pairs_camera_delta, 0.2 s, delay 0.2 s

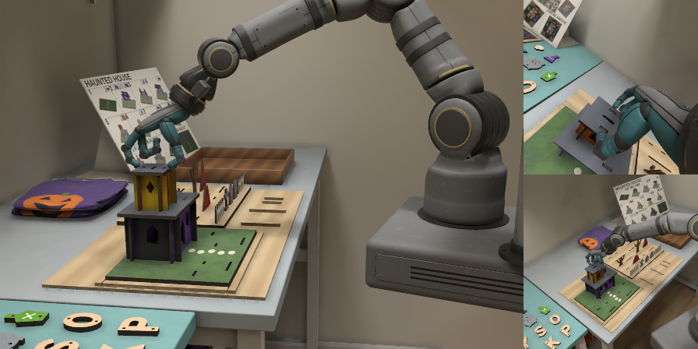R -182 -9 1093, -1 100 -2, -99 -1 16, 32, tips 13 9 93, 13 69 92, 5 38 52. Base. Camera 415, -1 -97 -23

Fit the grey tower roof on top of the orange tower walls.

position x=+0 y=+2 z=+0 rotation rx=+1.5 ry=+0.0 rz=+0.0 grip=+2 thumb thumb_x=+1 thumb_y=-2 thumb_z=+2 index index_x=-1 index_y=+1 index_z=+2 middle middle_x=+0 middle_y=+0 middle_z=+0
